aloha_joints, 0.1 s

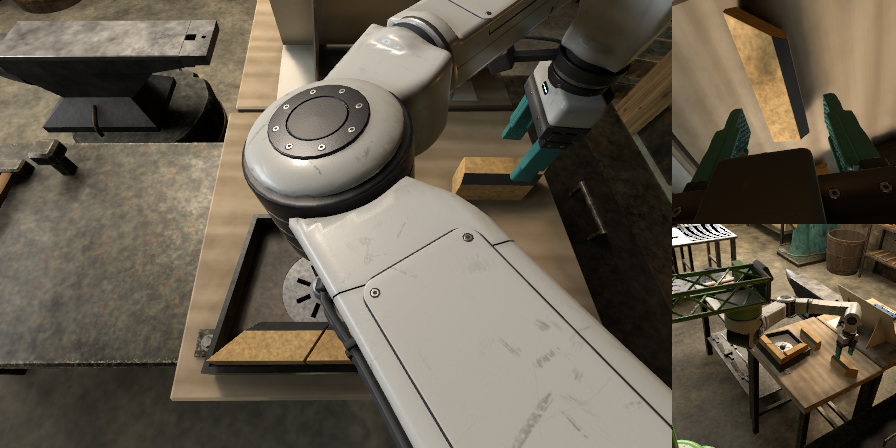R joints -42 79 83 87 -79 -97 45, 842 -32 966, -1 1 -100, -100 -1 1, 68. Torso joints 423. Base. Head 6 62. Camera 506 202 1325, 47 5 -88, 11 -99 0
[-0.725, 1.382, 1.440, 1.522, -1.371, -1.699, 0.788, 0.72, 0.423, 0.000, 0.000, 0.000, 0.106, 1.084]

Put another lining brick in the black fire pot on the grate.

[-0.710, 1.359, 1.448, 1.501, -1.341, -1.680, 0.725, 0.72, 0.423, 0.000, 0.000, 0.000, 0.106, 1.082]
